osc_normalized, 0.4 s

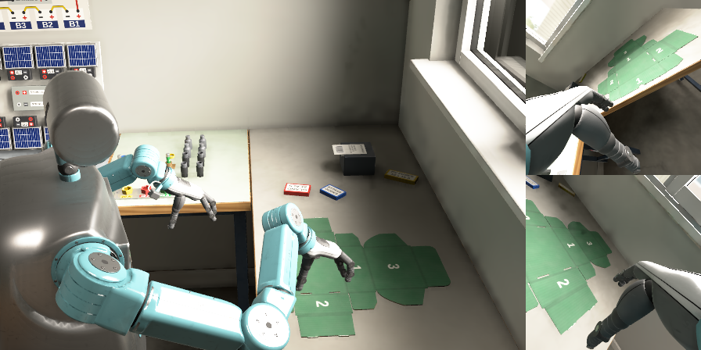R 563 -59 969, 0 0 -100, 100 0 0, 96, tips 15 -12 123, 21 106 124, 4 106 125. L 355 331 950, 0 0 -100, -100 0 0, 96, tips 15 12 123, 21 -106 124, 4 -106 125. Base. Camera 40 -1124 1898, 30 82 -48, 94 -35 -2

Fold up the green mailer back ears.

[0.000, 0.000, 0.000, 0.000, 0.000, 0.000, -1.00, 0.000, 0.000, 0.000, 0.000, 0.000, 0.000, 0.000, 0.000, 0.000, 0.000, 0.000, 0.000, 0.000, 0.000, 0.000, -1.00, 0.000, 0.000, 0.000, 0.000, 0.000, 0.000, 0.000, 0.000, 0.000, 0.300, 0.550, -0.146]
